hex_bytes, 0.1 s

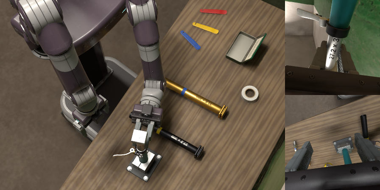R -232 1384 520, 0 100 0, 64 0 76, 94. L -83 1391 448, -21 -14 -97, 98 0 -21, 27. Camera 1629, -5 91 40, 100 6 0

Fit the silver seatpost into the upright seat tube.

8008008008008008000008008008008017F780165D
